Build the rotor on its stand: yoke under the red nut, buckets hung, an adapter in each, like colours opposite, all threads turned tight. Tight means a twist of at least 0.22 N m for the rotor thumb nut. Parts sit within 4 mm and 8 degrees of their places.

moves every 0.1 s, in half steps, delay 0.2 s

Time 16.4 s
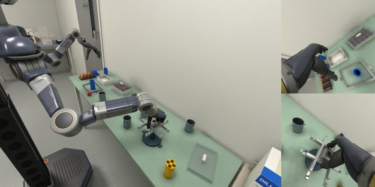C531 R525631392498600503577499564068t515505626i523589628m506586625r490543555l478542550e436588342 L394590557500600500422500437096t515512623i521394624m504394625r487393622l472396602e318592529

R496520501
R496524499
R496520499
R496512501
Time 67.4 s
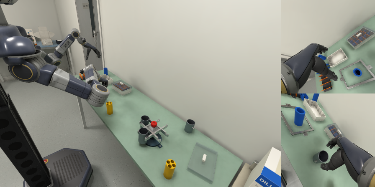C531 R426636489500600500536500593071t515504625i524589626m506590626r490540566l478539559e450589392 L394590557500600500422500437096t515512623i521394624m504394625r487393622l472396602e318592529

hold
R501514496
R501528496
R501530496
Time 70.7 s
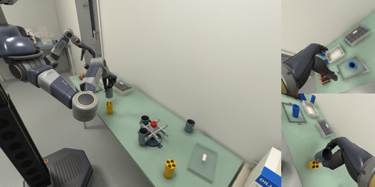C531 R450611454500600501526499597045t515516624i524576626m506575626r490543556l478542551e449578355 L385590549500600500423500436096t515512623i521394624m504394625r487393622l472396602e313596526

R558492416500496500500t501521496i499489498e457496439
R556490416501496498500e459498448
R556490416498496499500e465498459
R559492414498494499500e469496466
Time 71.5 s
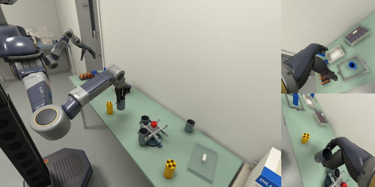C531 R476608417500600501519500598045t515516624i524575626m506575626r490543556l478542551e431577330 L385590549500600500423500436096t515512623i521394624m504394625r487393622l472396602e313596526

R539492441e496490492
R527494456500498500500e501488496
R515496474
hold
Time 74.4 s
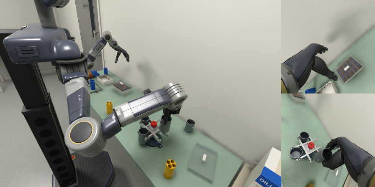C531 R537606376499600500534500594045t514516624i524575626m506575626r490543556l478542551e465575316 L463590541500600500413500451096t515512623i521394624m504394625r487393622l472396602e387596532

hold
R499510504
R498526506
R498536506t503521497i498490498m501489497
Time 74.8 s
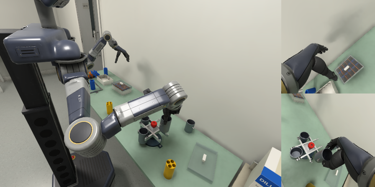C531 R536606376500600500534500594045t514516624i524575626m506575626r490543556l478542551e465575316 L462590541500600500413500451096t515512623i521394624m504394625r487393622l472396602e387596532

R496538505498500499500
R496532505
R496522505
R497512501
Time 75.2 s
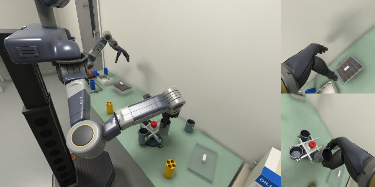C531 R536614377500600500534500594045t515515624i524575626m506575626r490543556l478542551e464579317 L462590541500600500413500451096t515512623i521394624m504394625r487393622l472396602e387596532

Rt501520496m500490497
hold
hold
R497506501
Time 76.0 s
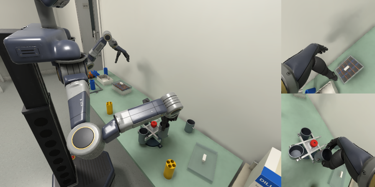C531 R536619378500600500534500594045t516515624i524575625m506575626r490543556l478542551e463582318 L462590541500600500413500451096t515512623i521394624m504394625r487393622l472396602e387596532

R498548499
R498542499t500521496
R497530501
R497520501
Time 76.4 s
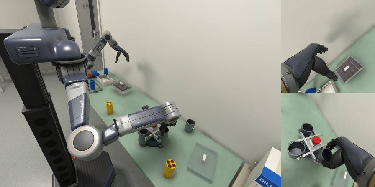C531 R536629378500600500533500594045t516515625i524575626m506575626r490543556l478542551e462586319 L462590541500600500413500451096t515512623i521394624m504394625r487393622l472396602e387596533

R498516499
R498508499
hold
hold
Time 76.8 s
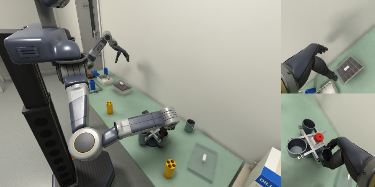C531 R536634378500600500534500594045t515515624i524575625m506575626r490543556l478542551e461589321 L462590541500600500413500451096t515512623i521394624m504394625r487393622l472396602e387596533

hold
Li501500500r500508501l500501501
Li502500500m501500500r500538496l502520507
Li502500500m502500500r502562471l505552498
Lr502552451l507561471
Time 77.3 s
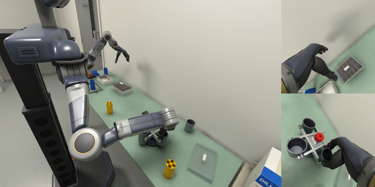C531 R536635378500600500533500594045t515516624i524575625m506575626r490543556l478542551e461590321 L462590541500600500413500451096t515512623i522395624m504394625r487400622l472397603e387596533

Lr503524452l505539452
Lr501504474l502512465
Ll500499484
Ll500499496
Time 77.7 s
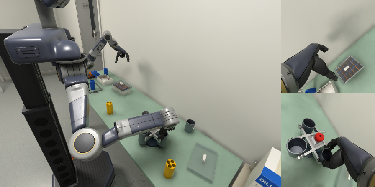C531 R536635378500600500533500594045t515515624i524575625m506575626r490543556l478542551e461590321 L462590541500600500413500451096t515512623i523394624m506394625r490460571l479462569e387596533

Rt501510499i499495499m500495499 L491504508500498500500t500492501i500511501m500508500r500500499l500499497
Rt501500500i500499500m500499500 L482510523500494500500t500488501i500515501m500512500
Rt500499500i500501500m500501500 L469520540500490500500t500487501i501513500m500512500
Rt500498500i500503500m500503500 L455528559500488500500t500488500i501509500m500512500
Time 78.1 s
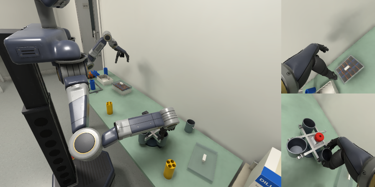C531 R537635378500600500533500594046t515515625i524575625m506575626r490543556l478542551e461590321 L461591543500600500413500450092t515507624i523402626m506399625r490460566l478461560e387596532

Rt499497500i500504500m500504500 L447534571500484500500t500494500i500505500m500505500
Rt500493500i500508500m500509500r500499502l500499501 L442538578500482500500t500495500i500503500m500505500
R498490499500502500500t500491500i500511500m500512500r500496504l500500503 L441540579501482498500t500497500m500501500e456518479
R498478499500508500500t500494500r500499505l500499503 L441540579500480500500t500490500i500505500m500505500r500499498l501500498
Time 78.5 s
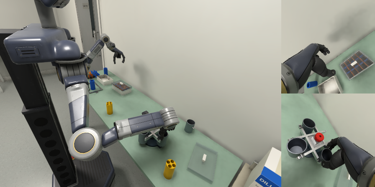C531 R536635378500600500534500594053t515511625i524579626m506579626r490543556l478542551e461590321 L452597556500600500419500441067t515494624i524414625m506411625r490460566l478461560e379601529

R500464500500518500500r500499503l501498506e498482489 L442538578502480501500t500498500i500502500m500501500r500499500l501500500
R505452504500526500500m500501500r500501504e501476485 L442538578502482501500t500501500i500499500m500501500r500500501
R513450511500530500500l500500503 L440540579500482500500
R527458520500534500500r500500503l500500502 L441540579500480500500
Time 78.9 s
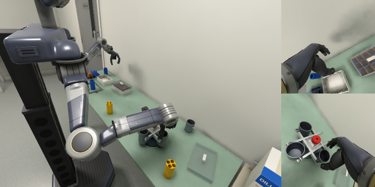C531 R537629378500600500542500591071t515504625i524589626m506590626r490541561l478540556e460588320 L439606574500600500428500430058t515489624i524417625m506414625r490459565l479461559e371604525

R541472529500536500500 L444538578502480501500
R555488538500536500500r500500502 L442538578502482501500e484496499
R561496540500536500500r500499501 L442538578503482499500e484492503
R562498542501536498500r500499501 L441538579503482499500
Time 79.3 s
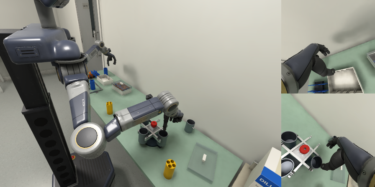C531 R544621383500600499564501576071t515504625i524589626m506590626r490541565l478540559e465583319 L426615592500600499439499420062t515491624i524415625m506414625r490460566l479461560e368606523

R562498542501534498500 L442540578502480501500
R562498542501534498500e558480541 L442538578502480501500
R562498542500536500500 L445536574500482500500
R562498540500536500500 L450534567500484500500
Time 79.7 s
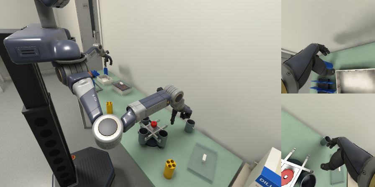C531 R559621393500600500582500557071t515504625i524589626m506590626r490540566l478540559e477581326 L414624609500600500451500413062t515491624i524415625m506414625r490460566l479461560e365603524

R562500540501536498500 L461528554502486501500
R562498540501536498500 L473522537502490501500
R559502539499536497500e548482569 L485514520503494499500
R554510535499536497500e543482572 L494504504
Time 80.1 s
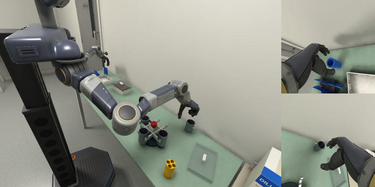C531 R573621402499600500595501532071t515504625i524589626m506590626r490540566l478540559e489577338 L404632623500600499462499408062t515491624i524415625m506414625r490460566l479461560e366599529

R545520528501536498500
R535532522501536498500
R523542514500534500500 L499498497
R511550506500530500500
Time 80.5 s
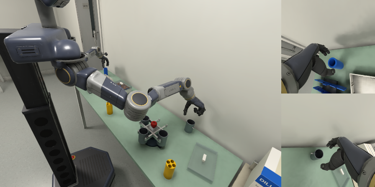C531 R585624410500600500600500505071t515504625i524589626m506590626r490540566l478540559e499574353 L402633625500600500463500407062t515491624i524415625m506414625r490460566l479461560e367598529

R504548501501526498500
R501536498501518498500
R497522497500510500500
R497508497
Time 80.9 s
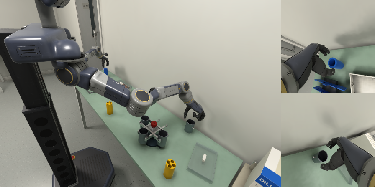C531 R587634412500600500599500483071t515504625i524589626m506590626r490540566l478540559e501577363 L402633625500600500463500407062t515491624i524415625m506414625r490460566l479461560e367598529

hold
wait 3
R499500496 L501498496
hold
hold
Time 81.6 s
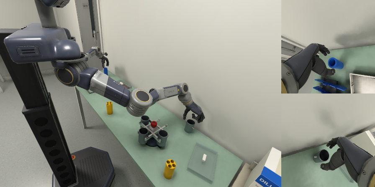C531 R587636412500600500598500481071t515504625i524589626m506590626r490540566l478540559e501578365 L402633625500600500463500407062t515491624i524415625m506414625r490460566l479461560e367598529

hold
R498514499
R498528499
R498530499e501506511
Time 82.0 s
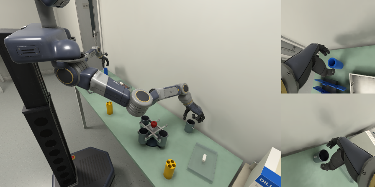C531 R587637411500600500598500481071t515504625i524589626m506590626r490540566l478540559e501578365 L403633625500600500463500407062t515491624i524415625m506414625r490460566l479461560e367598529

R499522497
R499510496 L499496497
hold
hold
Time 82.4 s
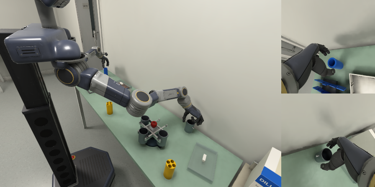C531 R587643412500600500598500481071t515504625i524589626m506590626r490540566l478540559e500579366 L403633625500600500463500407062t515491624i524415625m506414625r490460566l479461560e367598529

hold
R498500499t500507500i500492500m500492500
Rt500511500i500489500m500488500
Rt500510500i500489500m500488500
Rt500510500i500495500m500494500
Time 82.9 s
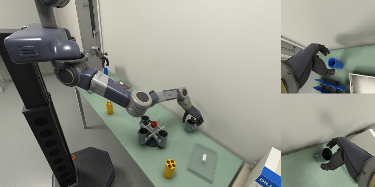C531 R587643412500600500598500481067t515505625i524587626m506588626r490540566l478540559e500580366 L403633625500600500463500407062t515491624i524415625m506414625r490460566l479461560e367598529

Rt500508500i500494500m500499500
Rt500503499i499497499m500496498
Rt501514497i499491498m500489496r500501498l501500498
Rt502526494i498486497m499484495r500500497
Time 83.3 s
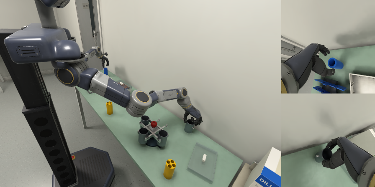C531 R587643412500600500598500481047t515516625i524577626m506578626r490540566l478540559e500580367 L403633625500600500463500407062t515491624i524415625m506414625r490460566l479461560e367598529

R499488497t503530493i498486498r500500497l501500497
R499468497500498500500t503532492i498484497m500483496r500500497
R499444497500494500500m500484496r500500497l500500498
R499422497500492500500t502530493r500500497l500500498
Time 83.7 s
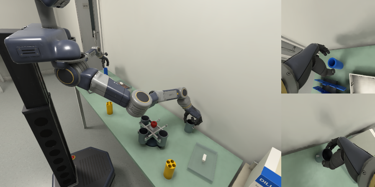C531 R587643412500600500598500481044t515516624i524575625m506575625r490540563l479540557e500580366 L403633625500600500463500407062t515491624i524415625m506414625r490460566l479461560e367598529

R489410496500490500500t502527493i499486497m500486496r500500497l500500498e505464472
R475406494500488500500t501525495i499488498m500488497l500501498e501462460
R451418490500486500500t501522495i499489498m500489497r500501497l500501498e492474449
R426440488500486500500t501520496i499490498m500490497l500501498e478492435
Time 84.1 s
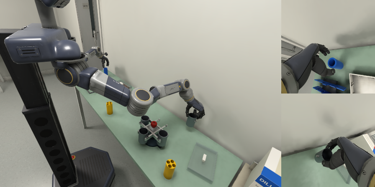C531 R587627411500600500599500486044t515516624i524574625m506575625r490540560l479540554e501574361 L403633625500600500463500407062t515491624i524415625m506414625r490460566l479461560e367598529

R408466484500486500500t501518497i499491499e470506433
R400490483501488503500m500490498r499501499l500501499e463514435
R396502482501488503500e459518440
R396504482499488502500t501518497m500491498r500502499e457520445
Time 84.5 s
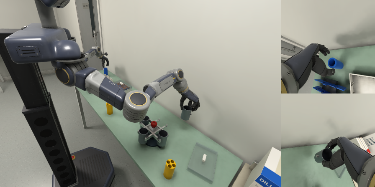C531 R572614409501600499600499497045t515515624i524575625m506575625r490541557l478541552e497571347 L403633625500600500463500407062t515491624i524415625m506414625r490460566l479461560e367598529

R402504484499490502500e459518452
R410504486501490503500t501517497i498492498e461516459
R428508488502492501500e466514469
R455516491499494502500
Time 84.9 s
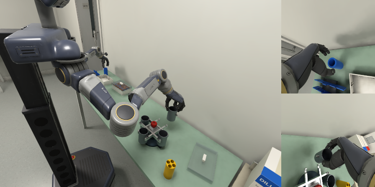C531 R550614405501600499600499505045t515515624i524575626m506575626r490543556l478542551e487575334 L403633625500600500463500407062t515491624i524415625m506414625r490460566l479461560e367598529

R479516495499496502500t501519497i499491498m500490497
R492508497t501521496i499490498m500489497
Rt501522496
R498498499
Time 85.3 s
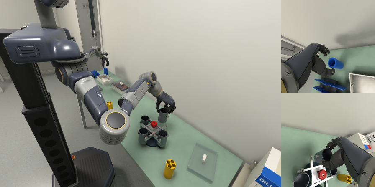C531 R539617404501600499599500510045t515515624i524575625m506575626r490543556l478542551e481578329 L403633625500600500463500407062t515491624i524415625m506414625r490460566l479461560e367598529

hold
R498502499
R500510500497500501500
R502520501
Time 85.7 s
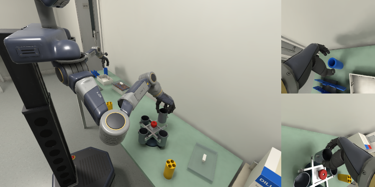C531 R539617404500600499599500510045t515515624i524574625m506575626r490543556l478542551e481578329 L403633625500600500463500407062t515491624i524415625m506414625r490460566l479461560e367598529

R500530500
R499538497
R499548497
R499548497e490520503
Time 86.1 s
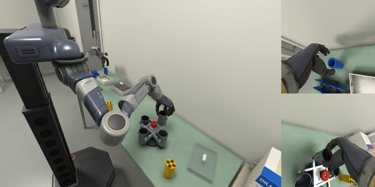C531 R539623404500600498599501511045t515515624i524574625m506575626r490543556l478542551e481580330 L403633625500600500463500407062t515491624i524415625m506414625r490460566l479461560e367598529

R499538497e493512502
R499526497e495510503
R498520499e497510503
R499514497e499506502
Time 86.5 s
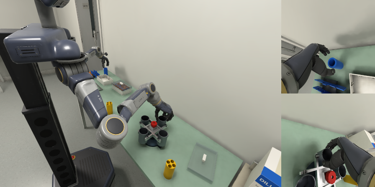C531 R539632404500600498599501511045t515515624i524574625m506575626r490543556l478542551e478585330 L403633625500600500463500407062t515491624i524415625m506414625r490460566l479461560e367598529

hold
hold
hold
hold
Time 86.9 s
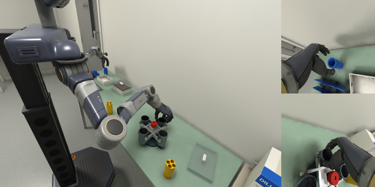C531 R539635404500600498599501511045t515515624i524574625m506575626r490543556l478542551e478586331 L403633625500600500463500407062t515491624i524415625m506414625r490460566l479461560e367598529

R498498499 L497514497
L495530496
L495532496
L496524499
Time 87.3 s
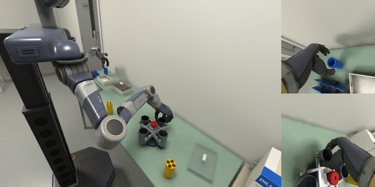C531 R539635404500600498599501511045t515515624i524574625m506575626r490543556l478542551e478586331 L402635625500600500463500407062t515491624i524415625m506414625r490460566l479461560e367599529

L499514497
hold
hold
hold
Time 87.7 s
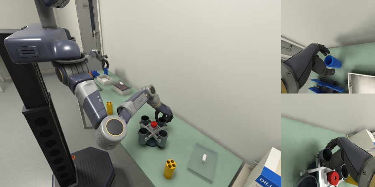C531 R539635404500600498599501511045t515515624i524574625m506575626r490543556l478542551e478586331 L402640625500600500463500407062t515491624i524415625m506414625r490460566l479461560e367600528

Rt501511499i499495500m500494499 Lt500492500i500509500m500508500
Rt501500500i500499500m500499500 Lt500488500i500512500m500512500
Rt500499500i500501500m500501500 Lt500489500i500512500m500512500
Rt500498500i500503500m500503500 Lt500491500i500505500
Rt500497500i500504500m500504500 Lt500502500i500505500m501505500
